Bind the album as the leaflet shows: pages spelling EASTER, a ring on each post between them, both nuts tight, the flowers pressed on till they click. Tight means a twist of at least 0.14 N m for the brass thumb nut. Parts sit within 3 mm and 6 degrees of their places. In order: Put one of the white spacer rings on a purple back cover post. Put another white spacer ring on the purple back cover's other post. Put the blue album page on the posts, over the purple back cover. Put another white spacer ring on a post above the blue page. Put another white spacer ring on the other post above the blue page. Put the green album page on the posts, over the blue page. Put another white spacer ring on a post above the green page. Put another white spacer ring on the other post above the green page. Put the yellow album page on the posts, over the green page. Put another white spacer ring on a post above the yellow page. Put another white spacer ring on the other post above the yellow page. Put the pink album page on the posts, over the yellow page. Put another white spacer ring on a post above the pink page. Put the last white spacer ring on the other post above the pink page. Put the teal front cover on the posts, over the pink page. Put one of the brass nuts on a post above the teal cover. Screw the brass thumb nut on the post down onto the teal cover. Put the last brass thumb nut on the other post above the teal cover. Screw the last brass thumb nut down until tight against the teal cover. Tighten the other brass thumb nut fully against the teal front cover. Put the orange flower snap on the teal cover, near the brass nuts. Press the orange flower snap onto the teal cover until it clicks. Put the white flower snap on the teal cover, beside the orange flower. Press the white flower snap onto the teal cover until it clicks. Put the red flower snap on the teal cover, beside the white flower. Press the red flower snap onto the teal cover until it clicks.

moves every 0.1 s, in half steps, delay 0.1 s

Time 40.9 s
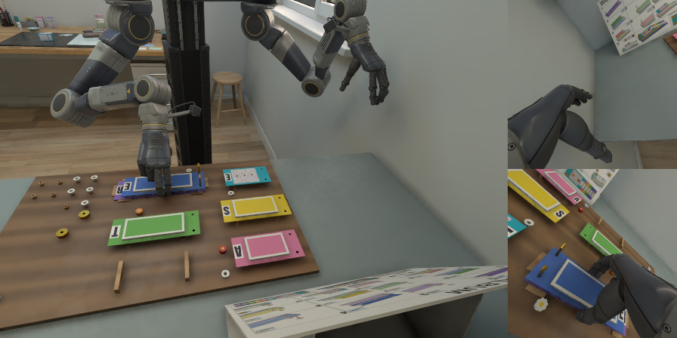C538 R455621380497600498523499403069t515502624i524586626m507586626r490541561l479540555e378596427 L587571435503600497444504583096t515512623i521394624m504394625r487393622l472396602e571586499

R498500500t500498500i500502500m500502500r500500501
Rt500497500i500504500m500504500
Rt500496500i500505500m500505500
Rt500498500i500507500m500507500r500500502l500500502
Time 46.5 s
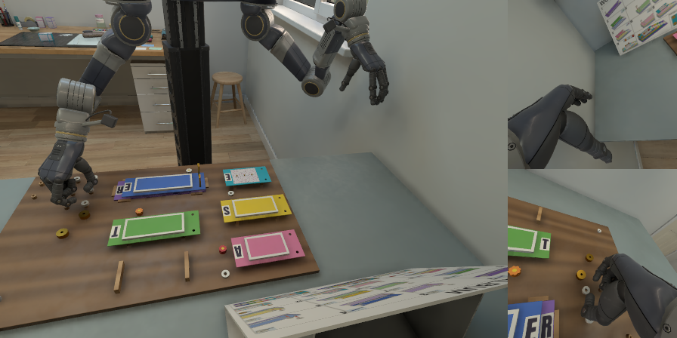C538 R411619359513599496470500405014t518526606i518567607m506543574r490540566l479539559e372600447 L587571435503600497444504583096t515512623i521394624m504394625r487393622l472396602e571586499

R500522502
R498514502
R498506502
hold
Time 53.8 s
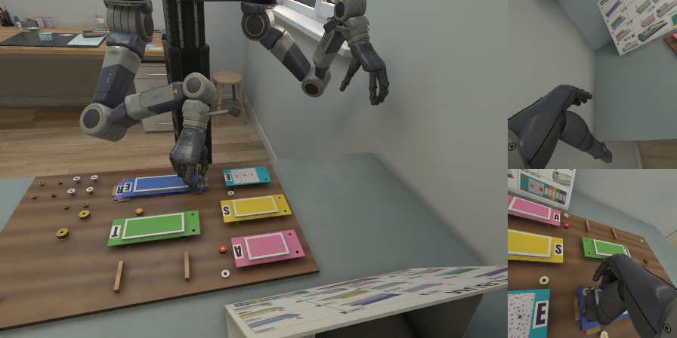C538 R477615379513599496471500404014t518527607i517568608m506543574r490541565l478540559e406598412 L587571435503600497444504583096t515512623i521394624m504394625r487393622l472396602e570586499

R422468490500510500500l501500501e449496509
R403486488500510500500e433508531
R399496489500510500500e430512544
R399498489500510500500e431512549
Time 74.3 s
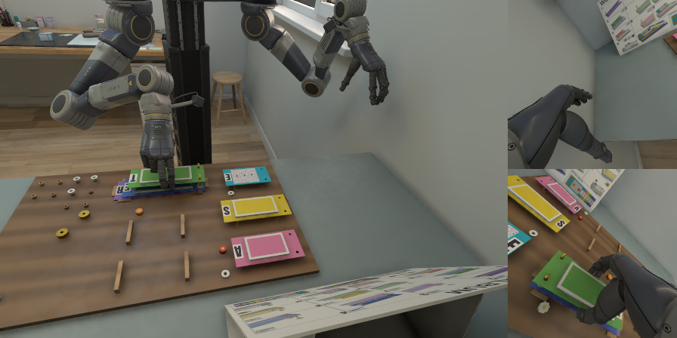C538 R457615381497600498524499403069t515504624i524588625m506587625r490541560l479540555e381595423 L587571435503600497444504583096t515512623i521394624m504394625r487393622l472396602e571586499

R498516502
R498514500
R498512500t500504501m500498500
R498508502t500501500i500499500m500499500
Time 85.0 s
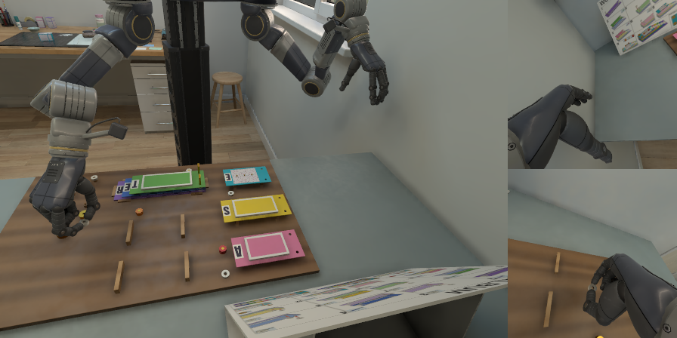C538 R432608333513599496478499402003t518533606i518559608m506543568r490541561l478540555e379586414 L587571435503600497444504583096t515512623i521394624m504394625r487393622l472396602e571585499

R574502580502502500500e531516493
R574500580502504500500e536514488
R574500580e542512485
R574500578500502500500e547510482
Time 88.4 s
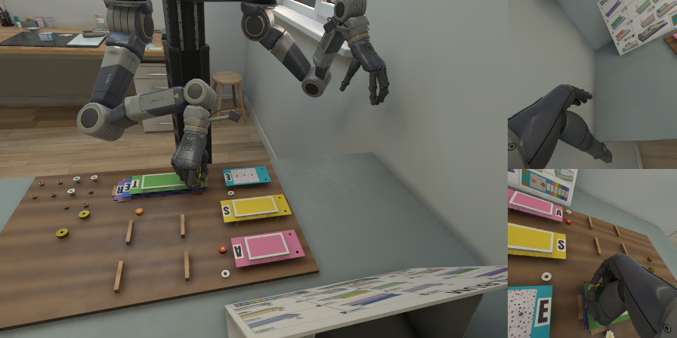C538 R478621380514599496471500404004t518533606i518560608m506543568r490541561l478540555e405597412 L587571435503600497444504583096t515512623i521394624m504394625r487393622l472396602e571586499

Rt500494500i499507500m500500501r500500501l500500501
Rm500500503r500500502l500500502
Rm500500504r500500504
R498496502m500500504r500499503l500500502
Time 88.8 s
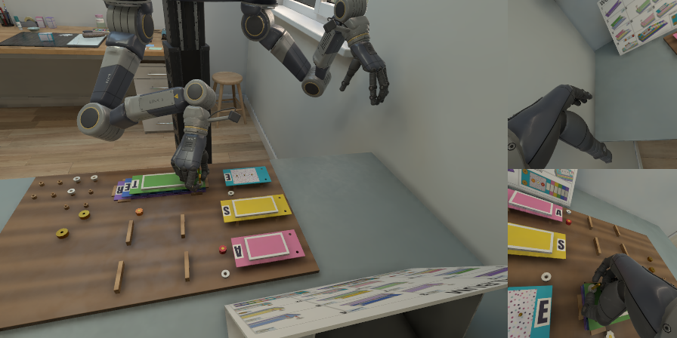C538 R478621380513599496471500404013t518527606i517566608m506543570r490541562l478540556e405597412 L587571435503600497444504583096t515512623i521394624m504394625r487393622l472396602e571586499

R498486502m500500503r500500502
R498472500r500500502
R502454491500496500500l501500501
R508444478500490500500
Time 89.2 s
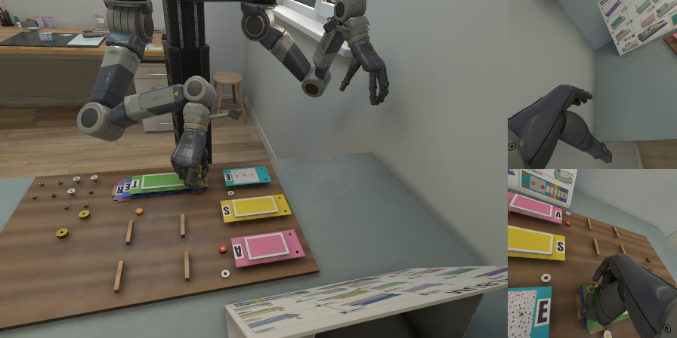C538 R478618380514599496471500404014t518527606i517567608m506543574r490540565l478540558e405597411 L587571435503600497444504583096t515512623i521394624m504394625r487393622l472396602e571586499

R519458447500478500500e503460465
R531478414500468500500l500499501e494458464
R536492398500464500500e496462470
R535498396500462500500e500464473
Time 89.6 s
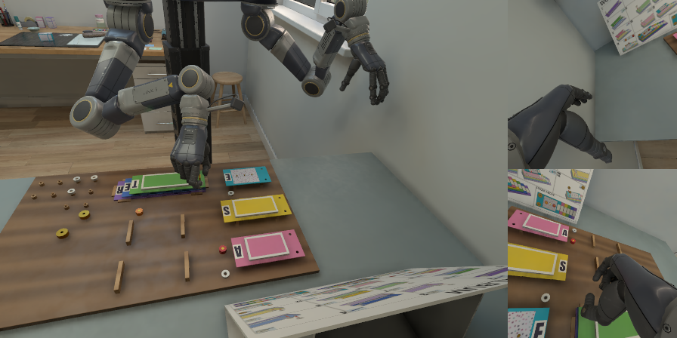C538 R483610365513599499490500401014t518527606i517567608m506543574r490540566l478539559e406587402 L587571435503600497444504583096t515512623i521394624m504394625r487393622l472396602e571586499

R535498396500462498500e507464474
R538498398500462498500e517462474
R538498398498462498500e527460474
R537500396498462498500e537458474
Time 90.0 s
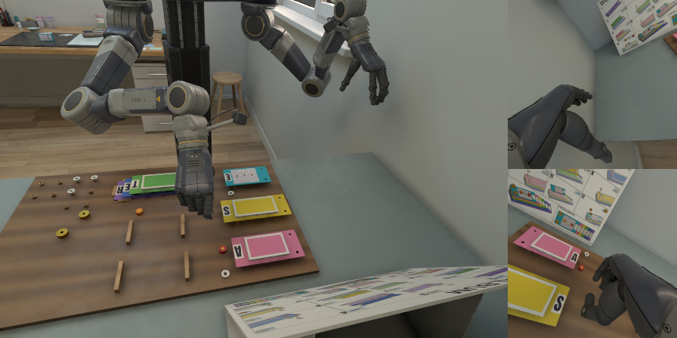C538 R490610346513599503515501401014t518527606i517567608m506543574r490540566l478539559e408580398 L587571435503600497444504583096t515512623i521394624m504394625r487393622l472396602e571586499

R536506398497464497500e550462477
R533514405497466497500e562464483
R522532432498476498500e558478492
R512548461498488498500e543496501
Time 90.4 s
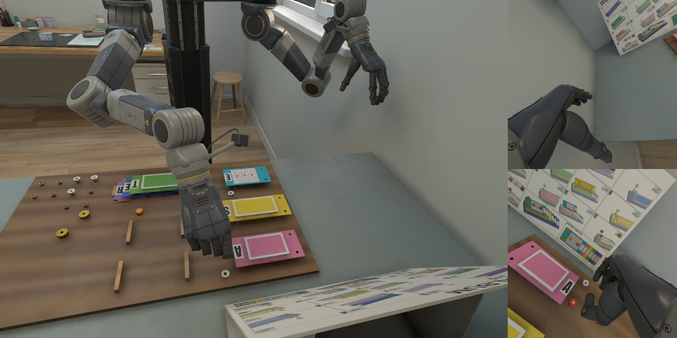C538 R498611324512599507542501409014t518526606i517567608m506543574r490540566l478539559e419571392 L587571435503600497444504583096t515512623i521394624m504394625r487393622l472396602e571586499

R505544483e526506505
R499532496
R496516501
hold
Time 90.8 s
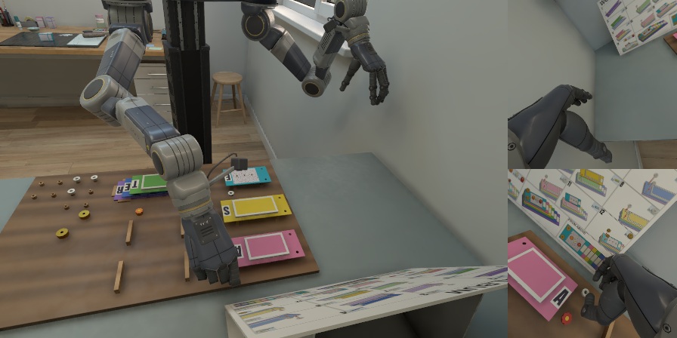C538 R500620318512599507546500411014t518526606i517567608m506543574r490540566l478539559e425571393 L587571435503600497444504583096t515512623i521394624m504394625r487393622l472396602e571585499

hold
hold
R499514504
R499528504
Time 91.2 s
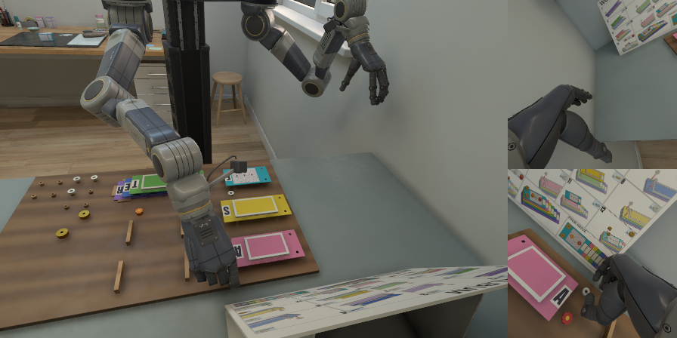C538 R500620318513599506546500411014t518527606i517567608m506543574r490540566l478539559e425572393 L587571435503600497444504583096t515512623i521394624m504394625r487393622l472396602e571586499

R499530504
R498522502
R498516502
R498510502500500500500
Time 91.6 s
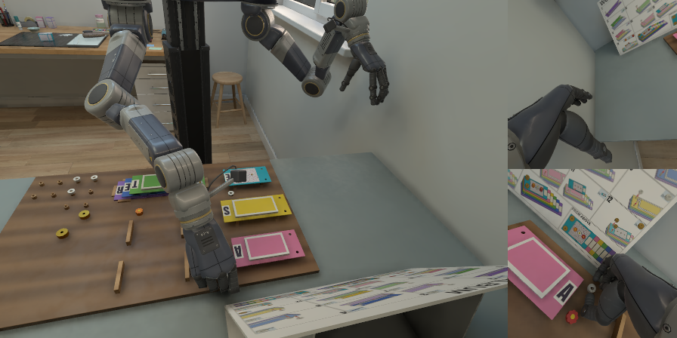C538 R500627318512599506546500411014t518526606i517567608m506543574r490540566l478539559e426574394 L587571435503600497444504583096t515512623i521394624m504394625r487393622l472396602e571586499

hold
R497504503
Rt500504500i501496500
Ri501495500
hold
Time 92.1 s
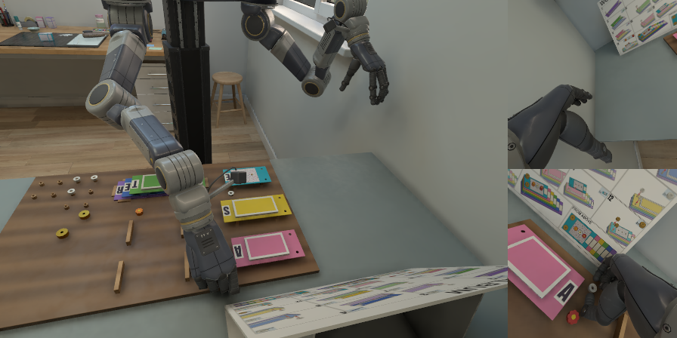C538 R501627318513599506546500411013t518527606i517566608m506543574r490540566l478539559e426574394 L587571435503600497444504583096t515512623i521394624m504394625r487393622l472396602e571586499

Rt500503500i500495500
Rt500502501i500496501
Rt500502501i500496501
Rt500503500i501495500
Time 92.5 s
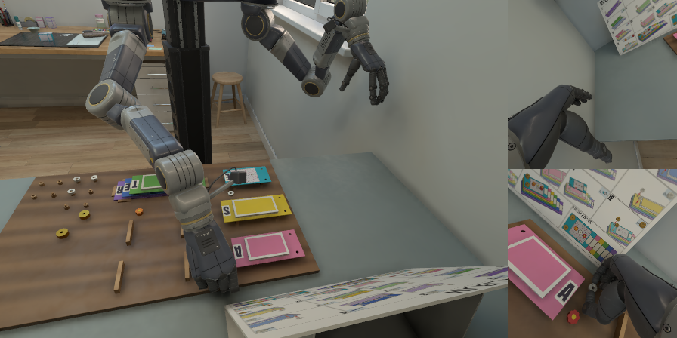C538 R501627318513599506546500411006t518531606i518560607m506543574r490540566l478539559e426574394 L587571435503600497444504583096t515512623i521394624m504394625r487393622l472396602e570586499

Rt500501500i500499500
Rt500501499i500498499m500500499r500500499l501500499
Rm500500497r500500497l501501498
Rt500502499i500497499l501500497
R497504503m500500497r500500497
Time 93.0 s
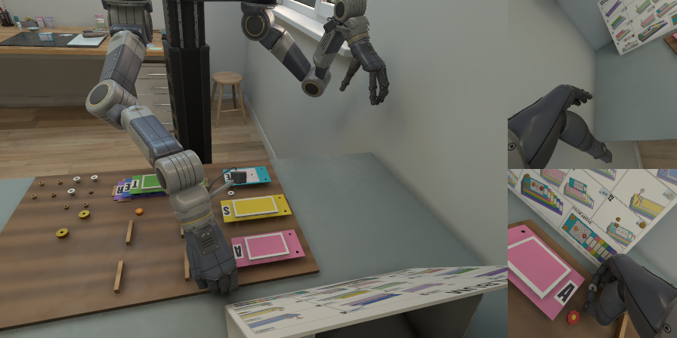C538 R501627318513599506546500411004t518532606i518558608m506543573r490540565l479539559e426574394 L587571435503600497444504583096t515512623i521394624m504394625r487393622l472396602e571586499

Rm500500497r500501497l500500498
hold
hold
R497496503
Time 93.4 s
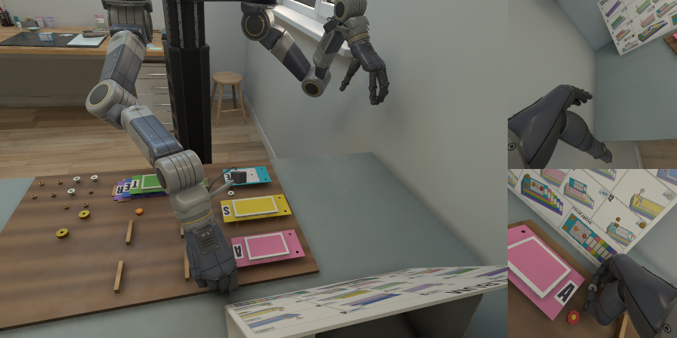C538 R501627318513599506546499411003t518533606i518559608m506543569r490541561l479540556e426574394 L587571435503600497444504583096t515512623i521394624m504394625r487393622l472396602e571586499

R497486503
R498466500
R497444505
R494428518500502500500
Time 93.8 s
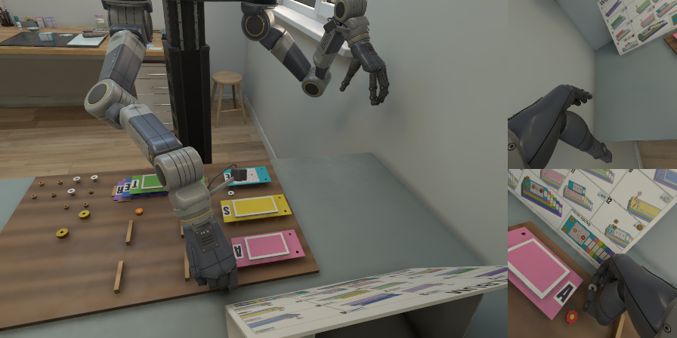C538 R501624318512599506546500411003t518533606i518559608m506543569r490541561l479540556e426573394 L587571435503600497444504583096t515512623i521394624m504394625r487393622l472396602e571586499

R487424534500506500500e465484489
R476444558500514500500e449504499
R468472582502522502500e443522510
R467492593502524502500e447534519
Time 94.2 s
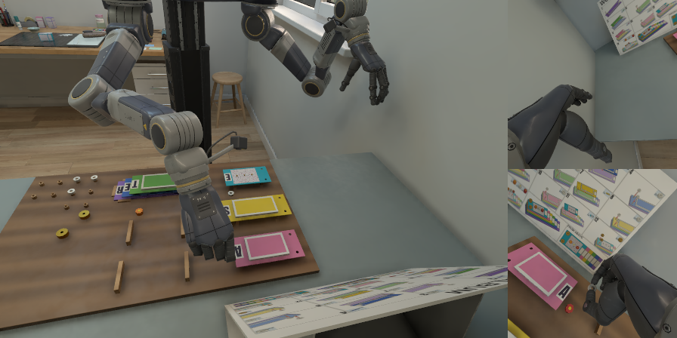C538 R498610325513599505541499409003t518533606i518559608m506543569r490541561l479540556e417572393 L587571435503600497444504583096t515512623i521394624m504394625r487393622l472396602e571586499

R465498595500524500500e456538524
R465500597500524500500e463538526
R465502597502524502500e472534524
R465502595502524502500e479532525
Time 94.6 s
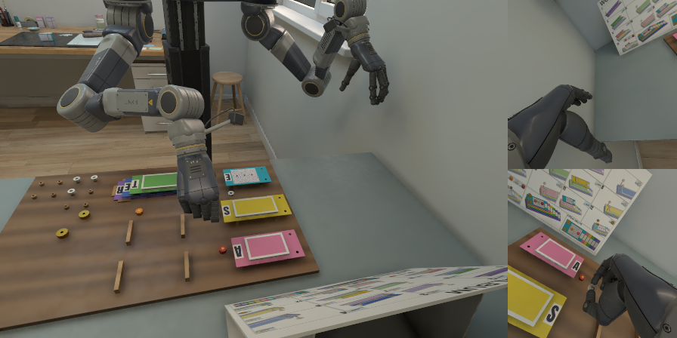C538 R491608346514599502524499403003t518533606i518559608m506543569r490541561l479540556e406580398 L587571435503600497444504583096t515512623i521394624m504394625r487393622l472396602e571585499

R465502595502524502500e485530524
R467502595502524502500e490530522
R467502595502522502500e497530523
R465502595502522502500e501528522
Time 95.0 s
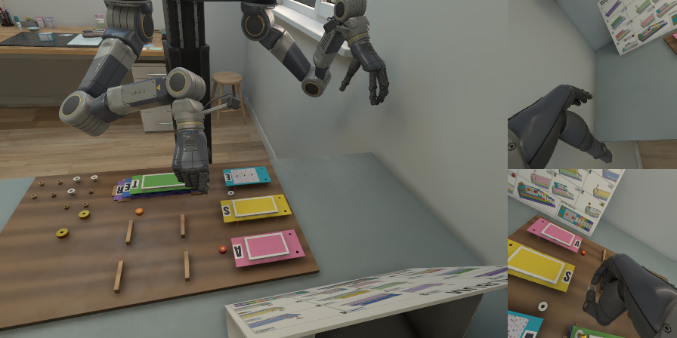C538 R484608366514599500506499400003t518533606i518559608m506543569r490541561l479540556e402587404 L587571435503600497444504583096t515512623i521394624m504394625r487393622l472396602e571586499

R467502593500524502500e507526521
R470502580500520502500e512522518
R477500564502516502500e513518512
R485502544502510502500e512512508
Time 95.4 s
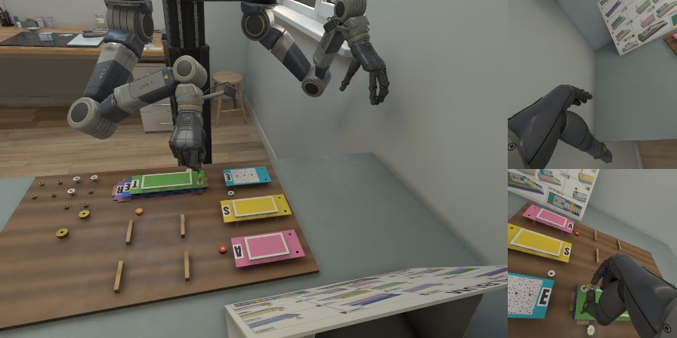C538 R476608387514599497488499401003t518533606i518559608m506543569r490541561l479540556e403594409 L587571435503600497444504583096t515512623i521394624m504394625r487393622l472396602e571586499

R491502526500506502500e507506505
R495502515e504502501
hold
hold
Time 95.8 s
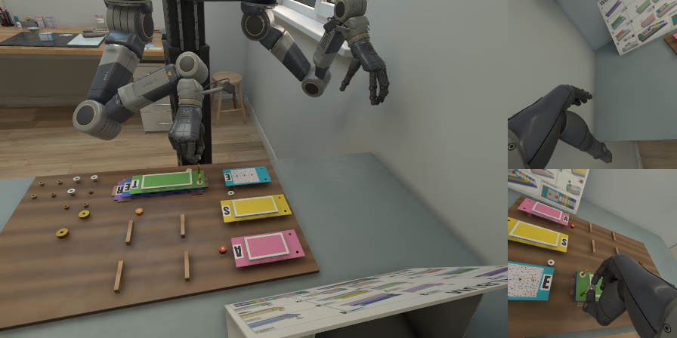C538 R475609392514599497484499401003t518533606i518559608m506543569r490541561l479540556e404595410 L587571435503600497444504583096t515512623i521394624m504394625r487393622l472396602e571585499

hold
hold
R500510498
R499518496
R498518498
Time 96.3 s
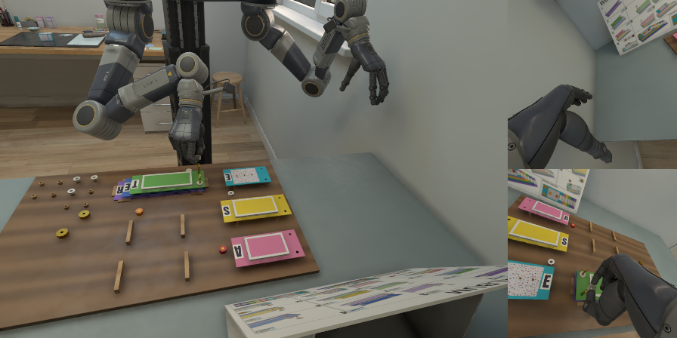C538 R475610392513599497484499401003t518533606i518559608m506543569r490541561l479540556e404595410 L587571435503600497444504583096t515512623i521394624m504394625r487393622l472396602e571586499

R498512500
R498508500
R500506500
R500506502
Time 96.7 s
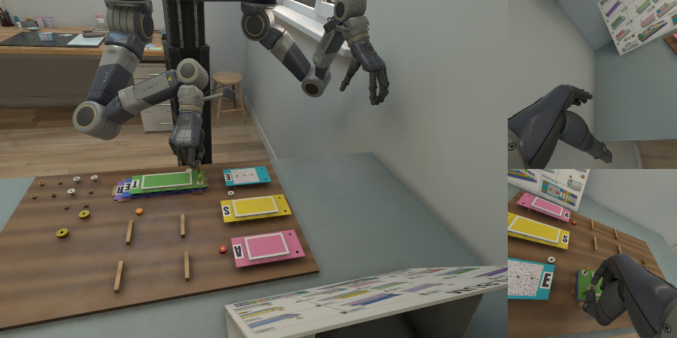C538 R475613391513599497484500401003t518533606i518559608m506543569r490541561l479540556e402596412 L587571435503600497444504583096t515512623i521394624m504394625r487393622l472396602e571586499

R498506502
R498508500
R496510501
R497516503
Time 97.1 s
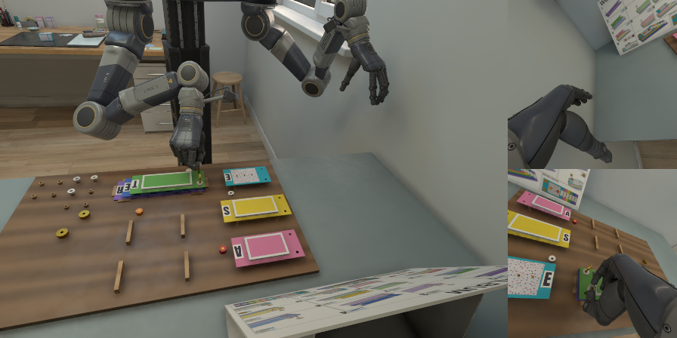C538 R475614391513599497484499401003t518533606i518559608m506543569r490541561l479540556e402597413 L587571435503600497444504583096t515512623i521394624m504394625r487393622l472396602e571586499

R498522502
R500524500
R498522500t499500500
R498514500t499500500i500499499
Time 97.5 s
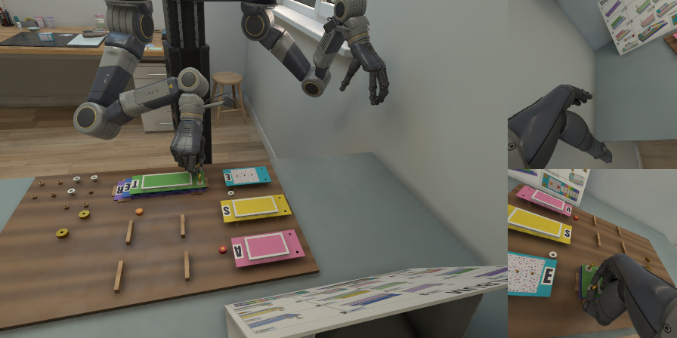C538 R475619391513599497484500401003t518533606i518559608m506543569r490541561l479540556e400599415 L587571435503600497444504583096t515512623i521394624m504394625r487393622l472396602e571586499

R498506500t500499500i500501500
R498502500t501498500i500503500
Rt500496500i499504500
Rt500494500i499508500m500500502r500500502l500500501
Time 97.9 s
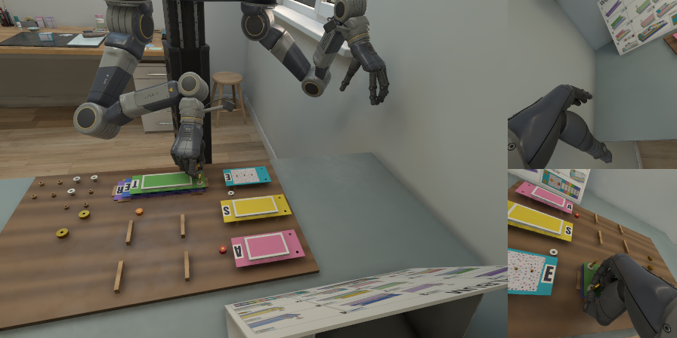C538 R475621391513599497484499401005t518532606i518560608m506543569r490541561l479540556e399599416 L587571435503600497444504583096t515512623i521394624m504394625r487393622l472396602e571586499

Rt499496500m500500504l500500502
Rm500500504r500499503
R498496502m500500503r500500502l500500502
R498488502m500500502r500500502e502492489
